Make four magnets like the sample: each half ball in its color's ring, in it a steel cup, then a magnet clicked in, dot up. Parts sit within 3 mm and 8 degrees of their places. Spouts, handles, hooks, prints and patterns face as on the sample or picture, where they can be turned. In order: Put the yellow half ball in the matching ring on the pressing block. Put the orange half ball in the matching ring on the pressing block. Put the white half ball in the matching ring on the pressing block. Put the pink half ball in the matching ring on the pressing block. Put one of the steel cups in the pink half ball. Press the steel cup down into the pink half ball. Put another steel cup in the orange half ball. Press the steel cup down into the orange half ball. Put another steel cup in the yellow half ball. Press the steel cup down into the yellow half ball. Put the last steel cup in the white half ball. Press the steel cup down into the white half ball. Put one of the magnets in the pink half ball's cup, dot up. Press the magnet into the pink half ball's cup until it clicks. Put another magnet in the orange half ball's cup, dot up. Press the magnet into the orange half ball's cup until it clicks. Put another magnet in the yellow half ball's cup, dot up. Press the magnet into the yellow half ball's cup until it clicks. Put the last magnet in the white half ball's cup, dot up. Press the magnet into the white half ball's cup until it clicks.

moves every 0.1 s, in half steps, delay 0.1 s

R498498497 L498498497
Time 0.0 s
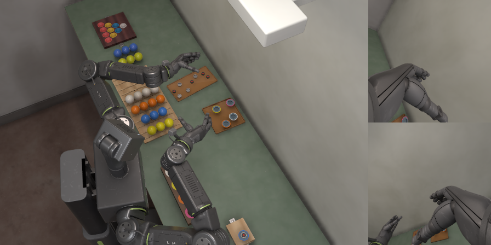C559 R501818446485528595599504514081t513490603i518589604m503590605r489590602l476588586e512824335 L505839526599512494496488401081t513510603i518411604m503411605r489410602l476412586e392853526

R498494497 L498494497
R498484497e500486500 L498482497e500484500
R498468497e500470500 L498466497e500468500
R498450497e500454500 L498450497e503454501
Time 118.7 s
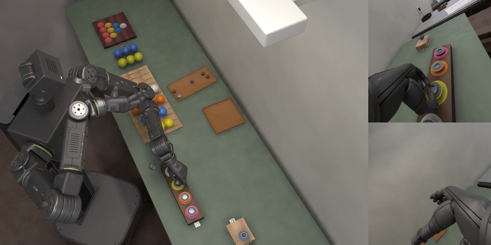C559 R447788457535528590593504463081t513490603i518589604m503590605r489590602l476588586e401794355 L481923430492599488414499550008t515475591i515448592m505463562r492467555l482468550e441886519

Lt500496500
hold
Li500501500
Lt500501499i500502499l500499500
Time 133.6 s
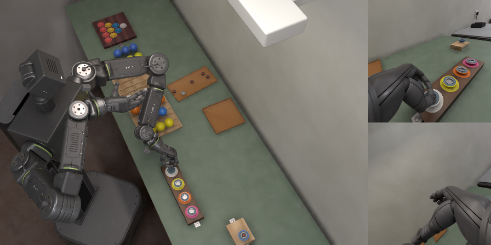C559 R447788457535528590593504463081t513490603i518589604m503590605r489590602l476588586e401793355 L474918444504584446400500491000t514467590i516458591m506463558r491466551l482466547e460848532

Lt500499498
hold
Li501502499
Lt501498499e484528516
Le467558530
L497500499e452580540
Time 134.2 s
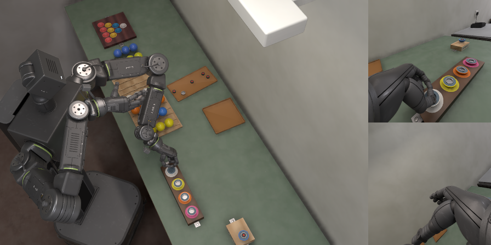C559 R447788457535528590593504463081t513490603i518589604m503590605r489590602l476588586e401793355 L474918444504584446400500491000t514467590i517458591m506463558r491466551l482466547e459849533

Le444588538
Le436590534
Le431590527
Le427590521
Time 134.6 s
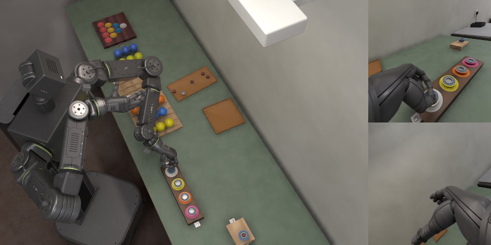C559 R447788457535528590593504463081t513490603i518589604m503590605r489590602l476588586e401794355 L473918444504584446400499492000t515467590i517458591m506463558r491466551l482466547e451862539

Le423590511
Le417590503
Le411592493
L499498503e403592481
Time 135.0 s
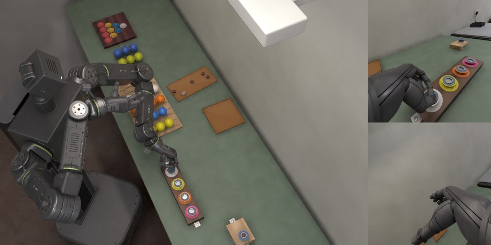C559 R447788457535528590593504463081t513490603i518589604m503590605r489590602l476588586e401794355 L473918444504584446400499492000t515467590i517458591m506463558r491466551l482466547e439876541

Le395592470
Le388590455
Le386584442
Le410562450
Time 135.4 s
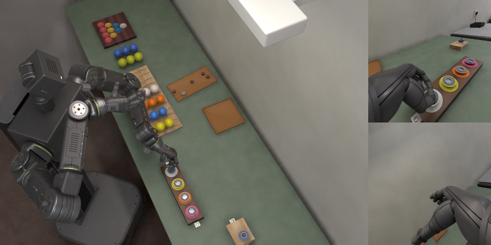C559 R447788457535528590593504463081t513490603i518589604m503590605r489590602l476588586e401794355 L473917444504584446400499492000t515467590i517458591m506463558r491466551l482466547e424891537

L499502503
hold
hold
hold
